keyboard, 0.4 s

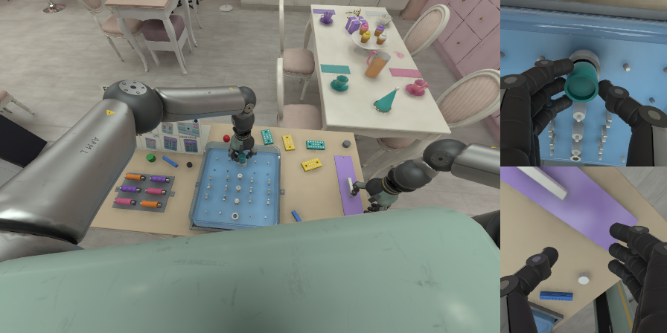R 423 666 205, -1 100 0, 60 0 -80, 56, tips 0 -38 145, 23 36 147, 0 36 147, -23 36 147. L -35 691 418, -5 100 -1, 99 5 -9, 31, tips 0 23 144, 23 -19 145, 0 -26 147, -23 -19 145. Base. Camera 784, 0 88 47, 100 0 0

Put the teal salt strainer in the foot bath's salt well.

L> f14 j1 x15
